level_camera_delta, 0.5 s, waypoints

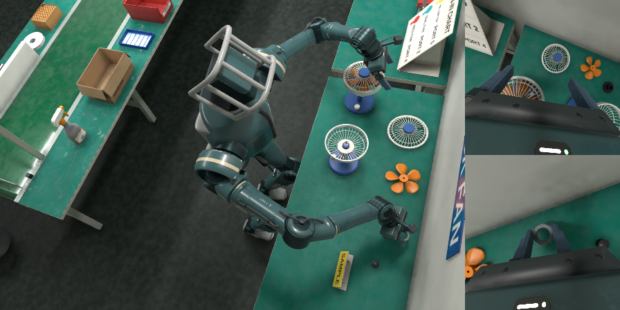R 336 1401 334, 46 86 -23, -47 1 -88, 38. L 346 1188 878, 49 86 -12, -23 0 -97, 110. Base. Camera 1463, -18 88 44, 98 20 0

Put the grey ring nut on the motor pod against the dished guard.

R441360622500456501489 L500500500
